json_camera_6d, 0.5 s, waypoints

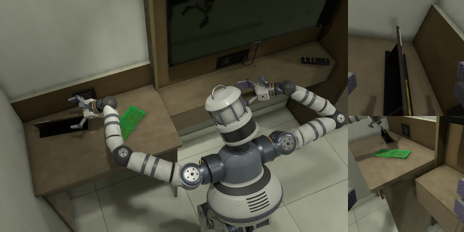R 305 -102 1601, -92 11 37, 18 -72 67, 120. L -497 -10 1618, -88 20 42, -10 -96 25, 120. Camera 1462, -1 -59 -81
{"right": {"position": [0.305, -0.102, 1.601], "rotation": [-0.338, -0.688, -0.642, 0.180, -0.717, 0.674], "gripper": 0.120}, "left": {"position": [-0.497, -0.010, 1.618], "rotation": [-0.458, -0.183, -0.870, -0.098, -0.962, 0.254], "gripper": 0.120}}

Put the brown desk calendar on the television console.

{"right": {"position": [0.305, -0.102, 1.602], "rotation": [-0.339, -0.688, -0.641, 0.179, -0.716, 0.674], "gripper": 0.120}, "left": {"position": [-0.507, -0.008, 1.619], "rotation": [-0.425, -0.119, -0.897, -0.203, -0.953, 0.223], "gripper": 0.120}}
